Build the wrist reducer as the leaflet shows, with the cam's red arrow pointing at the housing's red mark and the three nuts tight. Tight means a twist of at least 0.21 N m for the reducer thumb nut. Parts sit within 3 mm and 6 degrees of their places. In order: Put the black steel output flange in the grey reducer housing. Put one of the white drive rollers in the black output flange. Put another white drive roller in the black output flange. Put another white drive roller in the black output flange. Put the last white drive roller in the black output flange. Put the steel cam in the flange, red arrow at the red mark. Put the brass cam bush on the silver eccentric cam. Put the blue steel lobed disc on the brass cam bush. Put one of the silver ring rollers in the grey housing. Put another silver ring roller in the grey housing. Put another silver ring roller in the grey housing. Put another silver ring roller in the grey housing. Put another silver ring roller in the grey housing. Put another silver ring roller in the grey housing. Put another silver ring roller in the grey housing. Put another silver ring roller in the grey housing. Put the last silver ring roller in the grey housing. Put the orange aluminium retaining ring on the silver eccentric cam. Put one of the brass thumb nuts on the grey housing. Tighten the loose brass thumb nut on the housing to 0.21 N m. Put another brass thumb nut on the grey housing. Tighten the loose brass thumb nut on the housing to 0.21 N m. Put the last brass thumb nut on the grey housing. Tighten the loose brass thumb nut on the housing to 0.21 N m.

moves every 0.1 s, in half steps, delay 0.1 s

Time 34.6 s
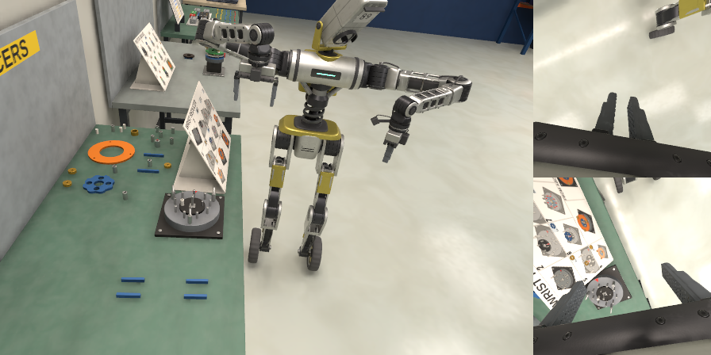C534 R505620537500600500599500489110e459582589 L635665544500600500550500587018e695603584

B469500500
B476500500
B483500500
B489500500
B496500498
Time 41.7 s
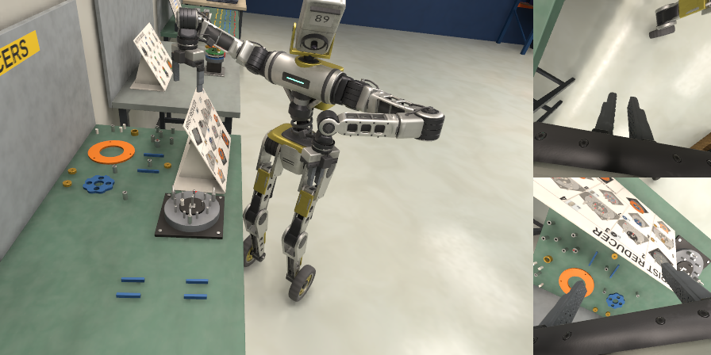C534 R447620553500600500578500437110e436582622 L560665490500600500589500545018e632603492

B502500511
B502500513
B502500515
B502500515
B503500515
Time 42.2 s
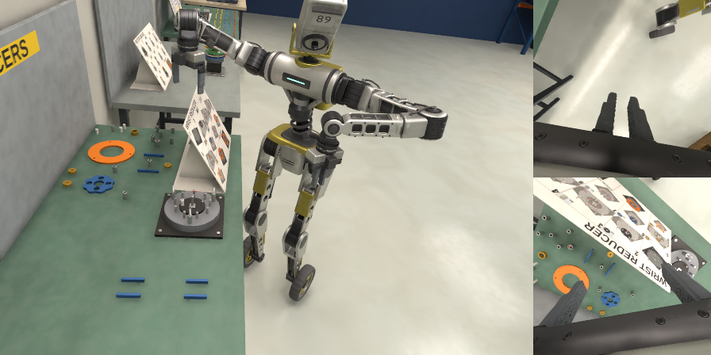C534 R448620548500600500580500441110e434582617 L564665490500600500587500549018e636603494

B503500513
B502500511
B501500507
hold
hold
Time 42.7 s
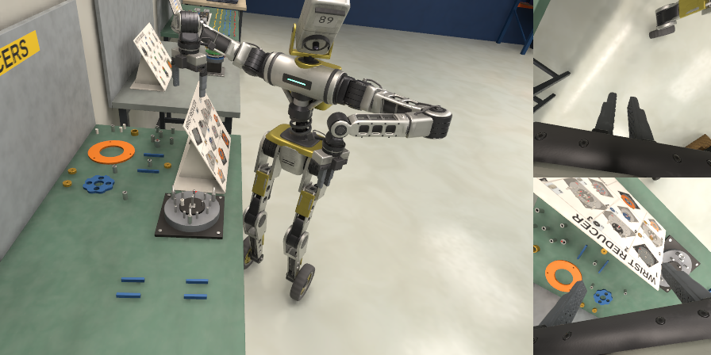C534 R450620542500600500583500444110e433582610 L568665489500600500585500553018e640603497

hold
B498500491
B497500482
B497500485
hold
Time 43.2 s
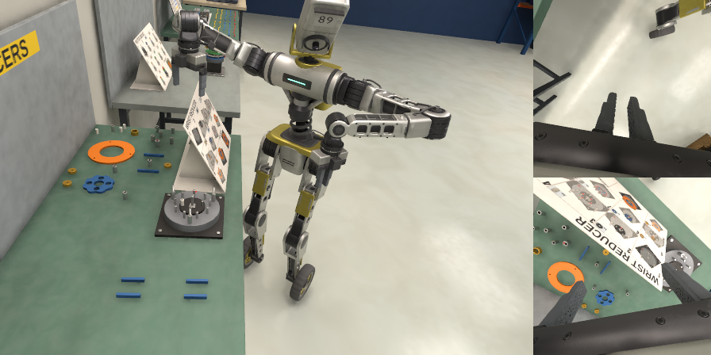C534 R449620545500600500582500442110e434582614 L566665489500600500586500551018e638603495

hold
hold
hold
hold
hold
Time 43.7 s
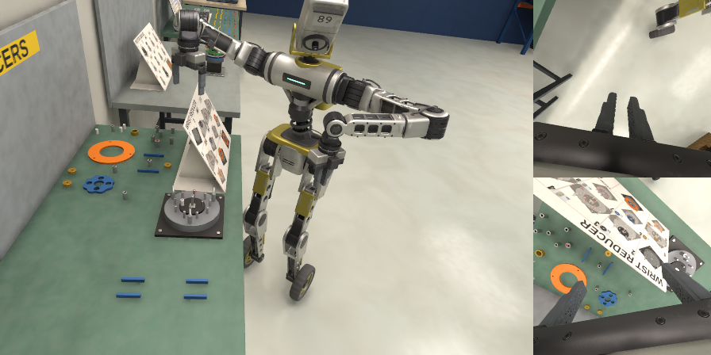C534 R448620547500600500581500441110e434582615 L565665490500600500587500550018e637603495

hold
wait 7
B498500503
B492500515
B484500531
R504498500 L504500502 B475499547
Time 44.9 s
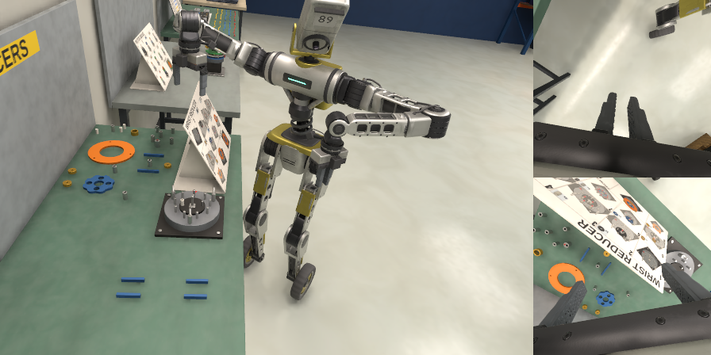C534 R451620545500600500583500444110e434582614 L569665492500600500585500552018e639603497

B469498559
L504498502 B465498566
B465498568
L500500500 B467498564
B471498555
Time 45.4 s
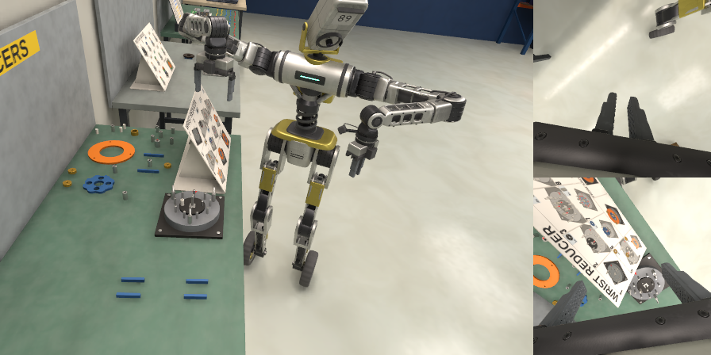C534 R474620538500600500593500464110e441582602 L601665513500600500571500570018e667603532

B478499542
B487499526
L497500497 B497500510
R496502498 B511500501
B528500498
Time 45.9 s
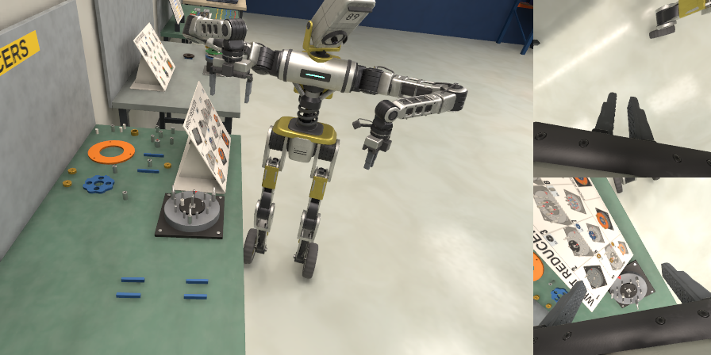C534 R484620536500600500597500475110e446582595 L614665525500600500563501578018e679603556

B542500499
B551500500
L499502497 B555500500
B553500500
B545500500
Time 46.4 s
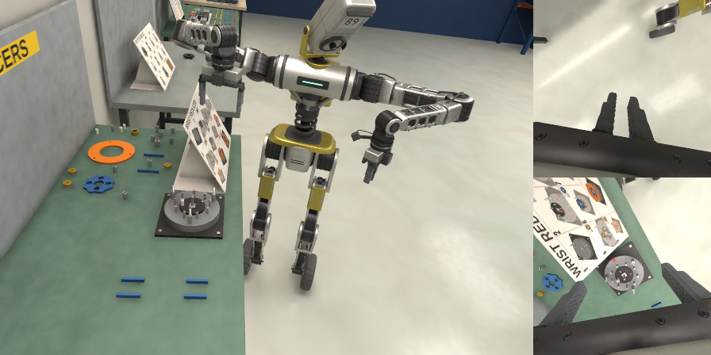C534 R479620512500600500597500474110e442583574 L608665501500600500563500578018e674603534

B532500500
B516500500
B504500496
B502500486
B506500473
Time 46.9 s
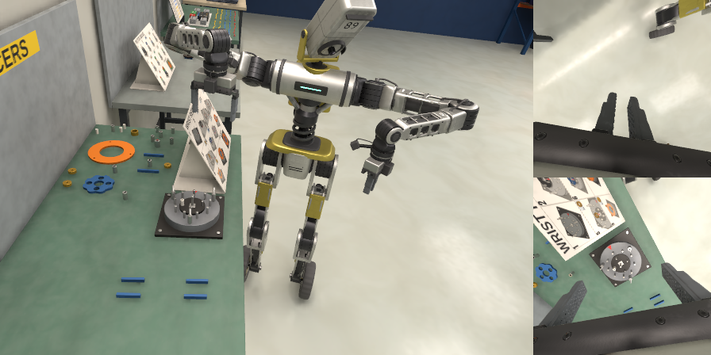C534 R476620501500600500596500473110e439583560 L605665489500600500564500577018e671603519

R497502497 B511500460
L497500497 B515499449
L498500499 B517499439
R498500501 L498500499 B519499432
L498500500 B521499427
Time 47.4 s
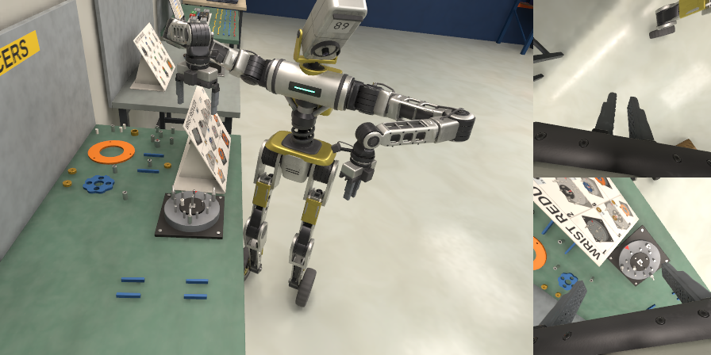C534 R460620511500600500590500457110e434583574 L585665476500600500577500564018e657603496

B522499425
B521499424
R500500502 B520498425
B519498430
B518499437
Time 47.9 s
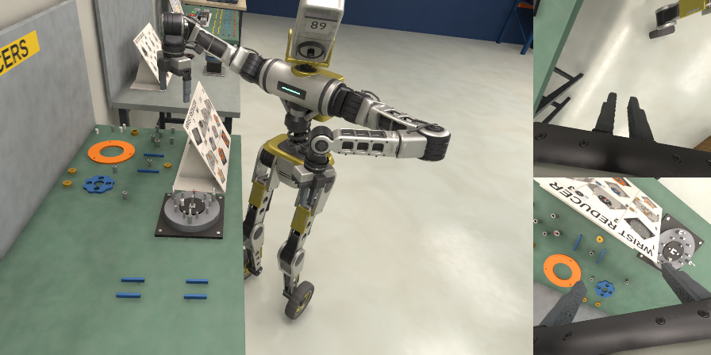C534 R439620532500600500574500433110e432583599 L549665462500600500591500541018e624603462

B516500445
B513500455
R502500500 L502500500 B509499467
R502500500 B505499480
B502500492
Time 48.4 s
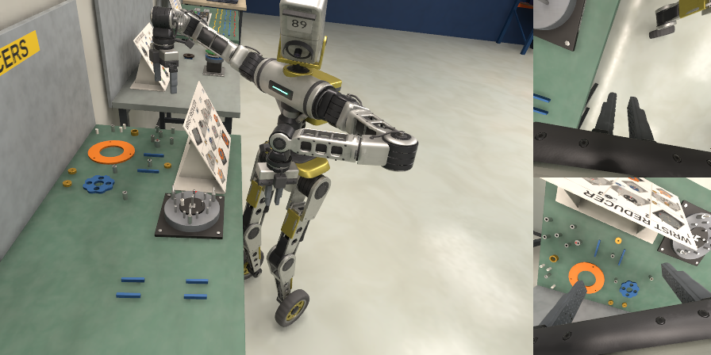C534 R429620546500600500562500421110e434583616 L525665459500600500597500524018e597603445

R501498498 L504500499
hold
hold
hold
E497500
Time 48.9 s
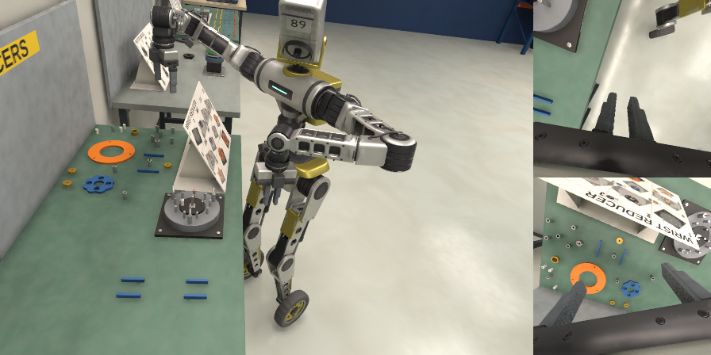C534 R429620547500600500561500421110e434583616 L525665459500600500597500524018e595603444

E481499
E453498
E419496
E388494
E366493
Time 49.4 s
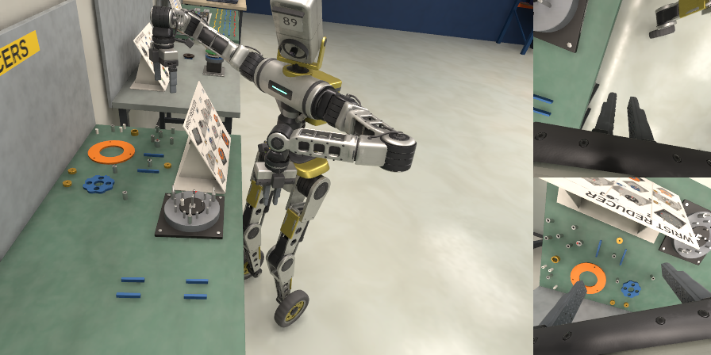C534 R429620547500600500561500421110e434583616 L525665459500600500597500524018e595603444

E356492
E360492
E377493
E405495
E441497
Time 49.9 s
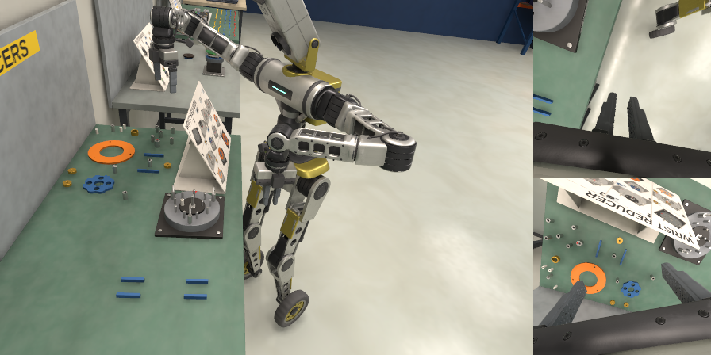C534 R429620547500600500561500421110e434583616 L525665459500600500597500524018e595603444

hold
hold
hold
hold
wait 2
R474520506499506504460 L497472485498510500500
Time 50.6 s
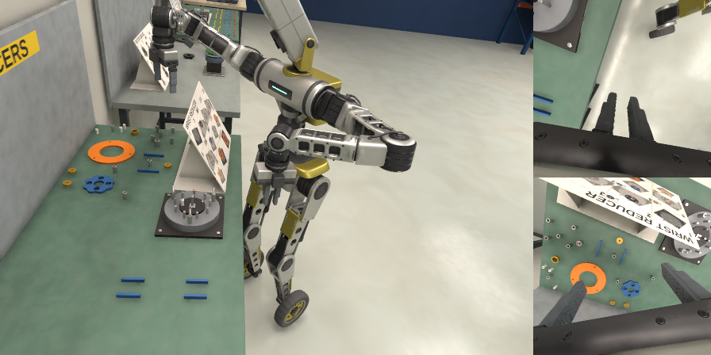C534 R429620547500600500561500421110e434583616 L525665459500600500597500524018e595603444

R445542514496512507460 L495442470498522500500
R425560521496516509460 L491420459498530500500
R416566525495518511460 L490410455496534499500
R412568524493518513465 L489406450496536499500
R412570524493518513500 L489406450496536499500
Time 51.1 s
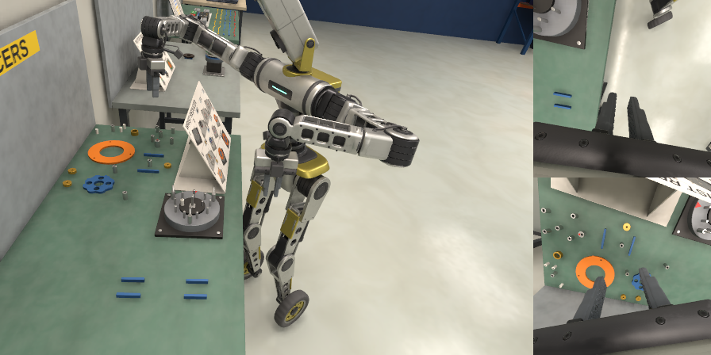C534 R414631551494600498552501415034e433589621 L523649451500600498600500504018e595599445

R412570524495520513500 L489406450496538499500e483466502
R410568524495520513500 L489408450496536501500e481464504
R410568524495518513500 L492418457496532501500
R412568526495518513500e498518501 L493434468496526499500
R413568529492520515500 L496462481498514500500
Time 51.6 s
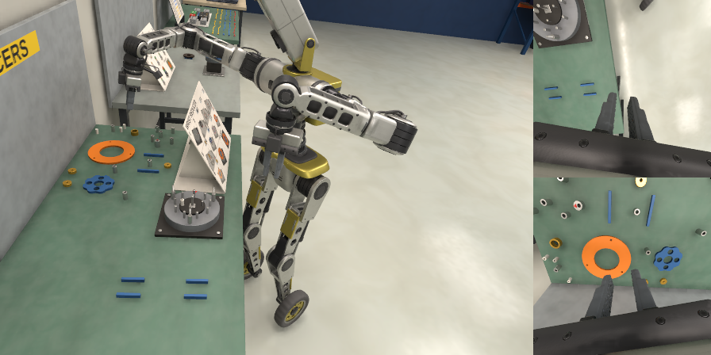C534 R390650557482598495536502407028e432597625 L521625438498600495596501471018e591591445

R414566533492520515500
R420566545494520515500
R423562556496520516500
R431560568497520514500
R437556576499520514500
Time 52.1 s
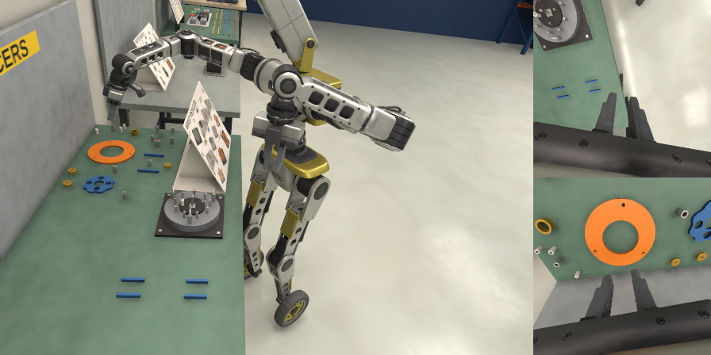C534 R368668568469595495519501402028e432604625 L520620436498600495594500465018e589589445

R441552583499520514500
R443550583499518514500
R445552586499518514500e504516507
R446552582499518514500e499516498
R453550561500514510500
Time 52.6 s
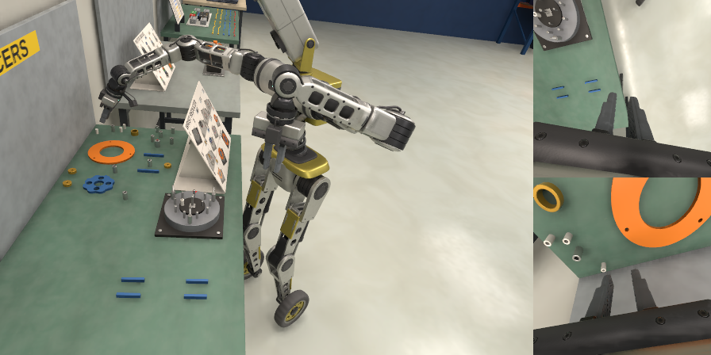C534 R352683590457590500501501400028e432610628 L520620436498600494594500465018e589589445

R465544535501508506500
R480526514499504504500 L498500500
hold
R498500500
hold
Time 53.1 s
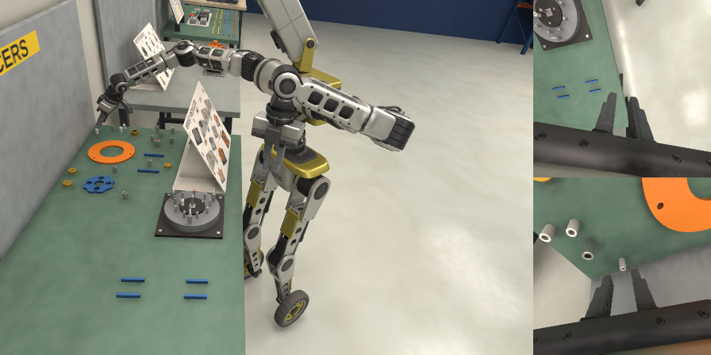C534 R344692599452588503493500400028e431614624 L520620436498600494594500465018e589589445

hold
hold
hold
R488522499
R475546500
R473552500
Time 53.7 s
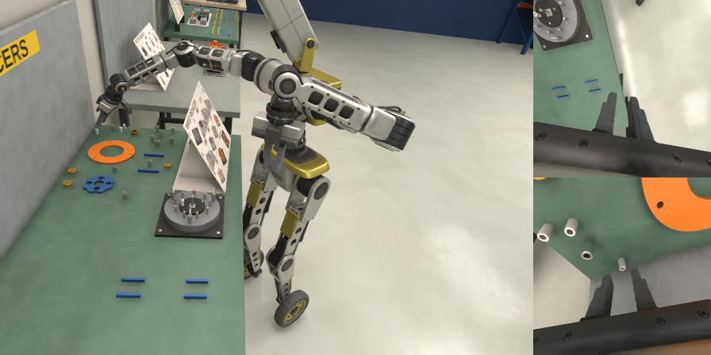C534 R343693599452588503493500400028e430615623 L520620436498600494594500465018e589589445

R479540501
R489520502
R496506501
hold
hold
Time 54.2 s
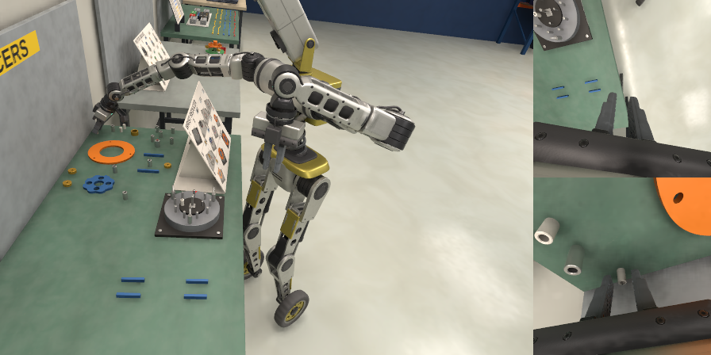C534 R339702600452588503493500400028e429623613 L520620436498600494594500465018e589589445

R500500500500500500472
hold
hold
hold
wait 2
R502496499
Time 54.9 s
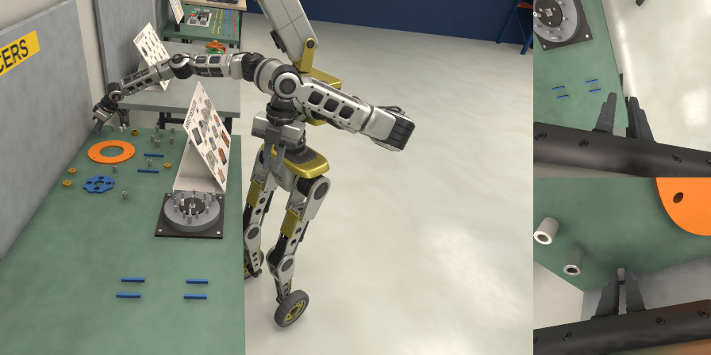C534 R339702600452588503494500400010e429623613 L520620436498600494594500465018e589589445

R515472499
R528448494
R533434475500498500500
R529432447500496500500
R522436425500494498500
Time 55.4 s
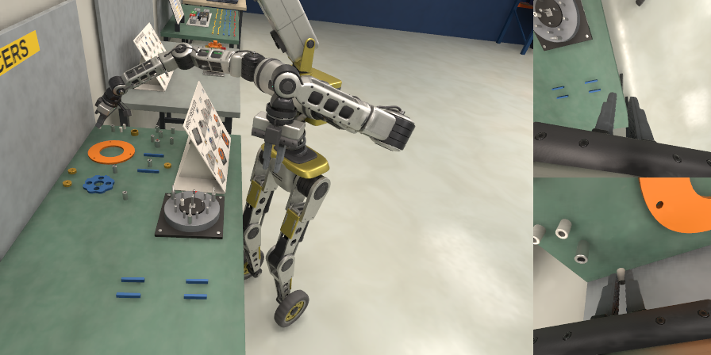C534 R343692597452588503494500400010e430615622 L520620436498600494594500465018e589589445

R518440414500492498500
R520444406500490500500
R526448406500492500500e492472471
R537458406500492500500e494470472
R549470407500490500500
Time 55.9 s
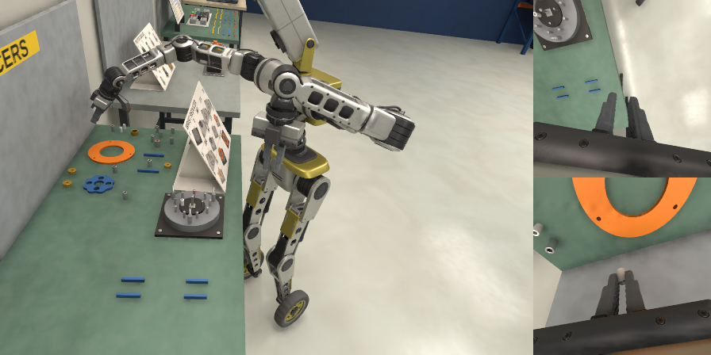C534 R350676575452588499501500400010e429607619 L520620436498600494594500465018e589589445

R560482411500490500500
R568488413500492500500
R573496417500492500500
R575500417500492498500
R577500419500492498500
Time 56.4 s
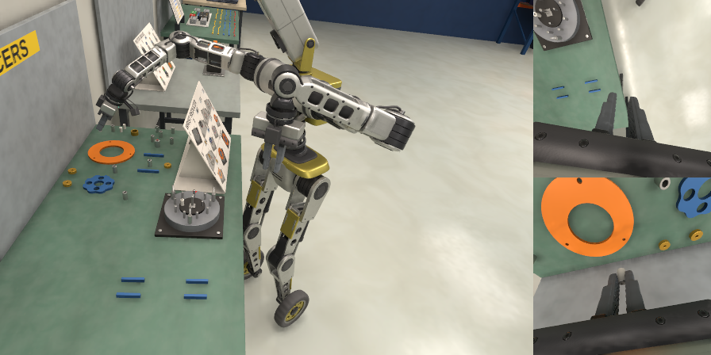C534 R366671551452588496509500400010e428602612 L520620436498600495594500465018e589589445

R577500419500492500500e496486456
R577500419498490500500
R577500419498490500500
R577502419500492498500
R577502419500492500500
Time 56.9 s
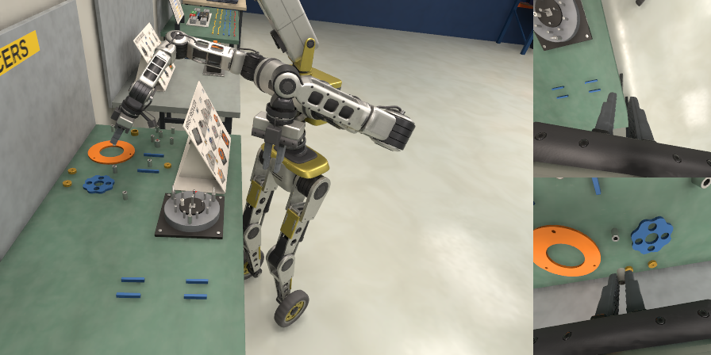C534 R387671529453588491517500402010e427600601 L520620436498600494594500465018e589589445

R577500419500492500500
R577500419500490500500
R577500419500492498500e515496421
R577500419500492500500e520492423
R577498419498490500500
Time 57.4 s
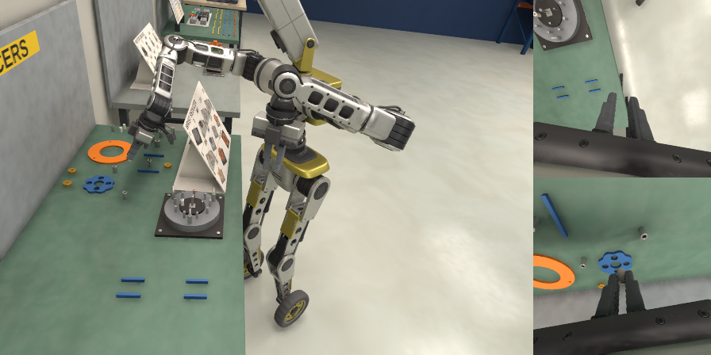C534 R408671507454588488525500403010e429599582 L520620436498600494594500465018e589589445

R576500421498490500500
R578502422500492500500
R583504427500492500500
R589504435500492500500
R595506446500490500500
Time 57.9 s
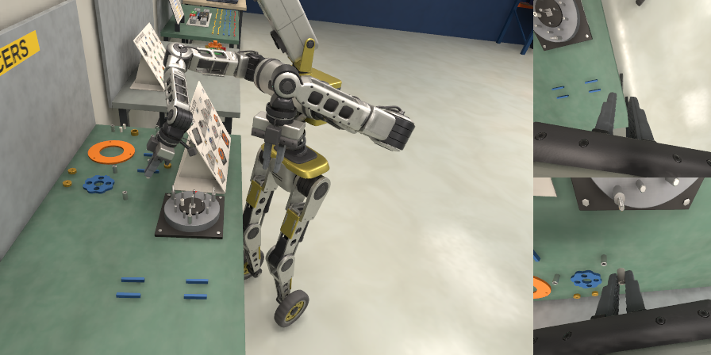C534 R429672486455588485532500405010e437600561 L520620436498600494594500465018e589589445

R602510458500490500500
R604514467498492500500
R601518474500492500500
R589526480500492500500
R559538487
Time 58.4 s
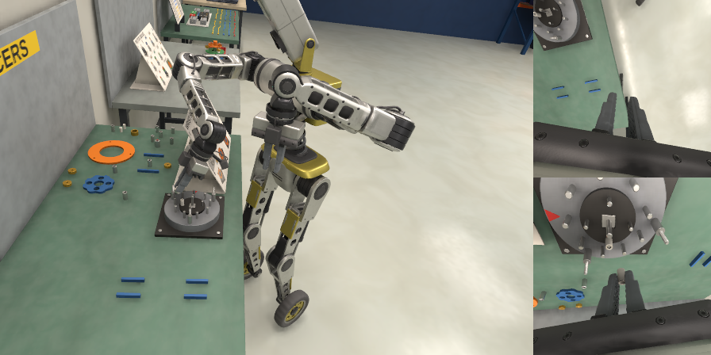C534 R456675475456588481540500408010e448603546 L520620436498600494594500465018e589589445

R526546496
R506532499
R500512500
hold
R500500500
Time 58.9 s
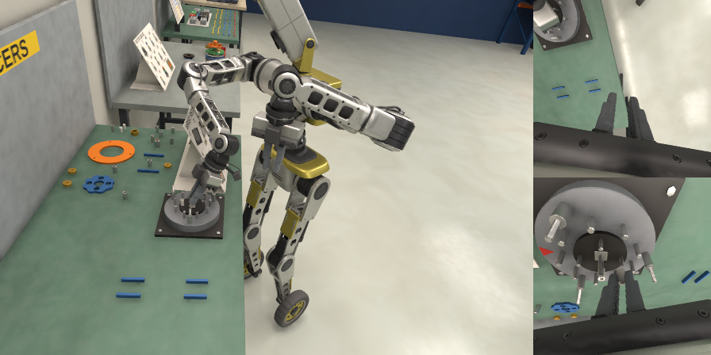C534 R464683474456588480542500409010e453607541 L520620436498600494594500465018e589589445

R500502500
R499506496
R499510494
R501512496
R500512500
R500514500
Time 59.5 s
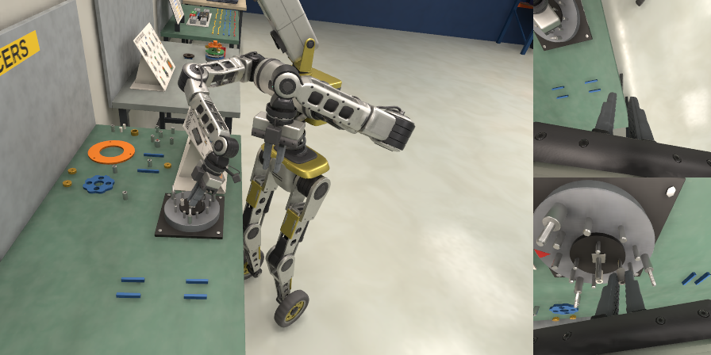C534 R464685473456588480541500409010e453609541 L520620436498600495594500465018e589589445

R500518500
R500520500
R500520500
R500512500
R500504500
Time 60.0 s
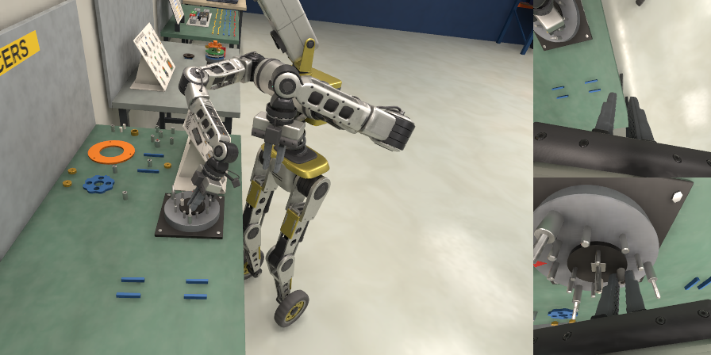C534 R464689473456588480541500409010e454612540 L520620436498600494594500465018e589589445

hold
hold
R500500500502500500510
R500500500502500500508
R500500500500500500500
hold
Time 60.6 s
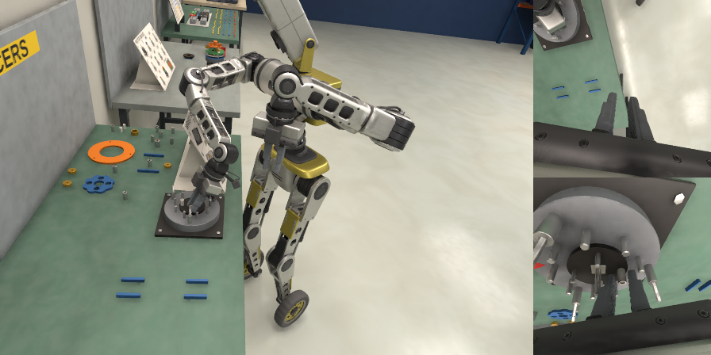C534 R464690473456588481542501409018e454612540 L520620436498600495594500465018e589590445

R500484500
R498454500
R482438506500504500500
R453444516500510498500
R426464526501518496500
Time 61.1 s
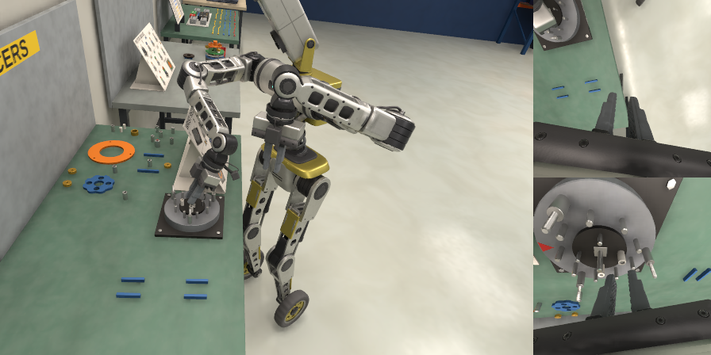C534 R462680474456588481540500408018e453607542 L520620436498600495594500465018e589589445

R404484533501522494500
R395498537501524494500
R392500538501526496500
R395502537501526496500
R395502537501526496500
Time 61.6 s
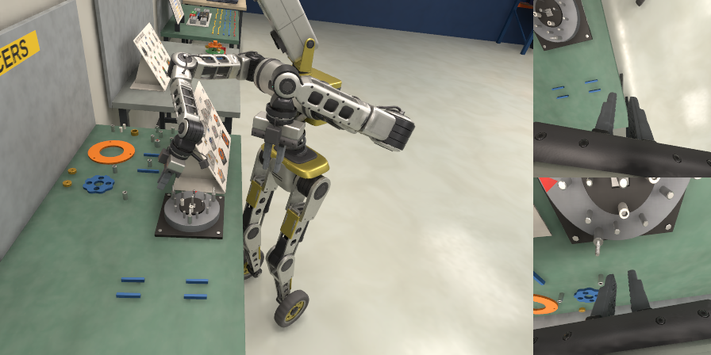C534 R435677483457590491519500402018e442605553 L520620436498600495594500465018e589590445

R394502539501526496500
R395502543501526494500
R400502550501526494500
R406502560499526496500
R414504570499526496500
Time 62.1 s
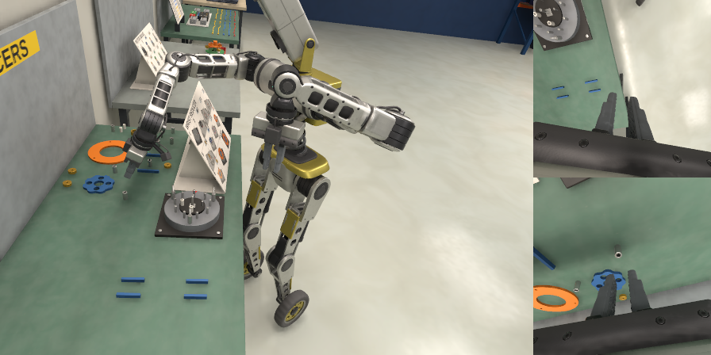C534 R407678495461592502495500400018e436607562 L520620436498600495594500465018e589590445

R421506580499526496500
R428508586499526496500
R431508591499526496500
R435508592499524496500
R435508592499524496500e488498553
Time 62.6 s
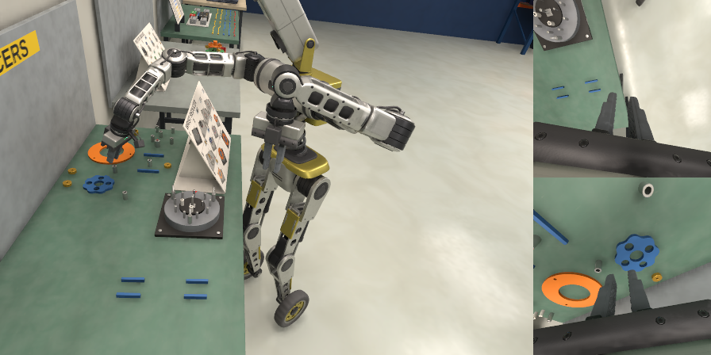C534 R387679517467594510471500404018e430609576 L520620436498600495594500465018e589590445

R437510592499526496500
R435508592499526498500
R441510595499526496500
R446506598499526496500
R457508603497526495500
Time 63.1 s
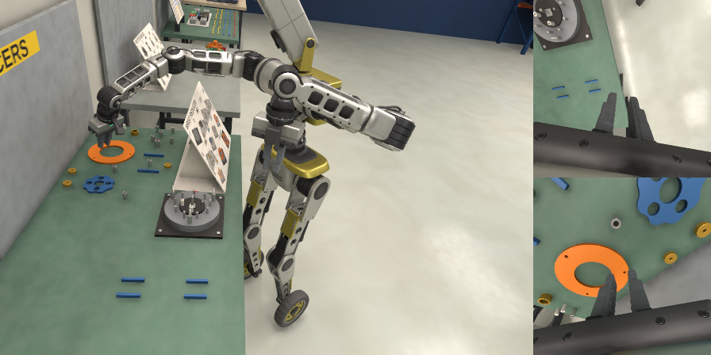C534 R370682543474595516449500414018e427610588 L520620436498600495594500465018e589589445

R467508605497526497500
R479508608497526497500
R490506611497526497500
R498506613497526497500
R500506613497524497500
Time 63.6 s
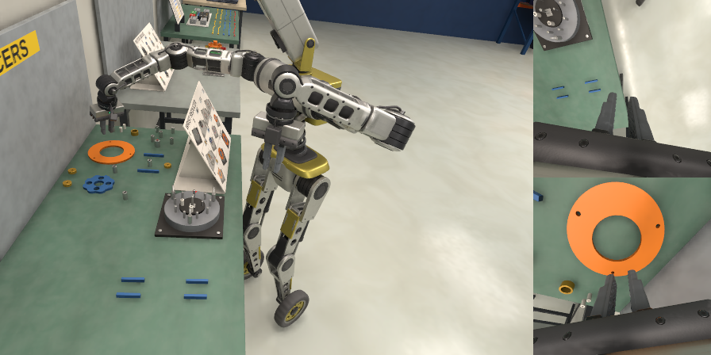C534 R364684572481597518430499429018e427611605 L520620436498600495594500465018e589589445

R502508612497524495500
R502508612497526495500
R502506612497526497500
R500506613497526497500
R500514597497522497500
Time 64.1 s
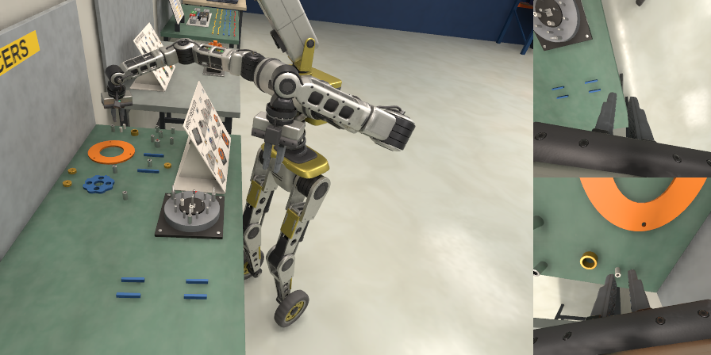C534 R364686602488598518415499447018e431612624 L520620436498600495594500465018e589589445

R498528569499514498500
R499528541500508500500
R498514516
R499502504500500500500
hold
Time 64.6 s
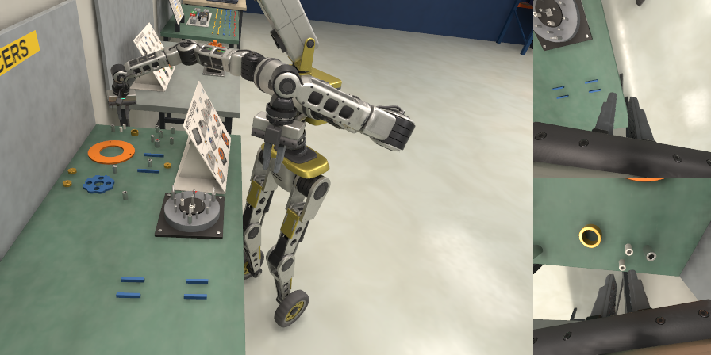C534 R364691615491598518410500456018e433614629 L520620436498600494594500465018e589589445

hold
R498518501500500500510
R497534505
R496540507
R496538507
